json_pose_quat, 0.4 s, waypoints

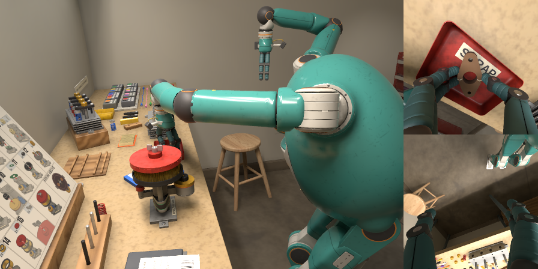R 248 -401 1081, 0 0 -100, 0 100 0, 126, tips 0 -75 146, 12 74 147, -12 74 147. L 580 -30 872, -2 0 -100, 84 -54 -1, 39, tips 0 28 145, 12 -28 147, -12 -28 147. Base. Camera 125 1020 1374, 27 -89 -37, -96 -26 -6
{"right": {"position": [0.248, -0.401, 1.081], "rotation": [0.000, 0.000, -1.000, 0.002], "gripper": 0.126, "thumb": [0.000, -0.075, 0.146], "index": [0.012, 0.074, 0.147], "middle": [-0.012, 0.074, 0.147]}, "left": {"position": [0.580, -0.030, 0.872], "rotation": [0.004, -0.876, -0.482, 0.008], "gripper": 0.039, "thumb": [0.000, 0.028, 0.145], "index": [0.012, -0.028, 0.147], "middle": [-0.012, -0.028, 0.147]}, "base": [0.000, 0.000, 0.000]}

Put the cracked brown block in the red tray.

{"right": {"position": [0.247, -0.401, 1.082]}, "left": {"position": [0.579, -0.030, 0.872], "gripper": 0.049, "thumb": [0.000, 0.034, 0.146], "index": [0.012, -0.033, 0.147], "middle": [-0.012, -0.034, 0.147]}}
